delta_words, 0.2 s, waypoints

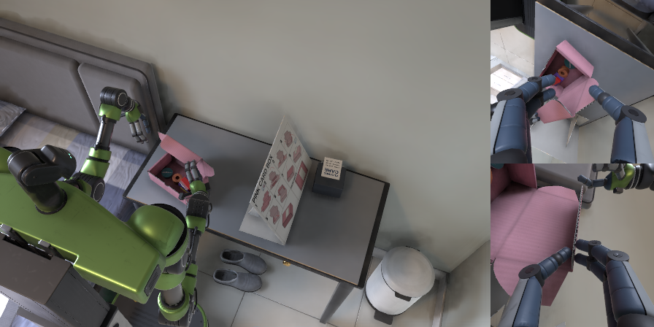R -192 1442 937, -27 -4 96, -34 -93 -14, 4, tips 0 -10 146, 12 14 147, -12 10 145. L -392 1430 1074, 31 90 -32, 9 30 95, 50, tips 0 34 145, 12 -33 147, -12 -33 147. Base. Camera 1633, 1 84 55, 100 -1 0

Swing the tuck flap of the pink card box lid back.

R right 8 up 14 near 34 tipnear 8 ccw 1 tipleft 11 open 26t500484499i500515499m500518500 L right 4 up 8 away 6 tipaway 2 cw 1 tipright 1 open 1t500501500i500501500m500500500 B500500500
